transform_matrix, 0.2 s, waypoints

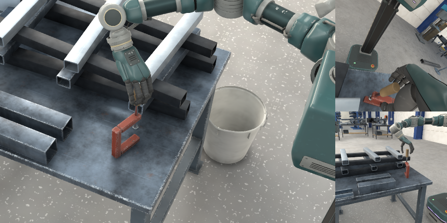R 549 -76 871, 0 0 -100, -87 50 0, 51, tips 15 14 124, 21 80 125, 4 80 125, -12 81 122, -27 83 110. Camera 158 906 1923, 20 -66 -73, -92 -37 9
matrix: -0.499 -0.867 0.000 0.549 -0.867 0.499 -0.005 -0.076 0.004 -0.002 -1.000 0.871; gripper: 0.051; thumb: 0.015 0.014 0.124; index: 0.021 0.080 0.125; middle: 0.004 0.080 0.125; ring: -0.012 0.081 0.122; little: -0.027 0.083 0.110

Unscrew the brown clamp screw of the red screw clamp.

matrix: -0.976 -0.218 0.002 0.547 -0.218 0.976 0.003 -0.077 -0.003 0.003 -1.000 0.872; gripper: 0.052
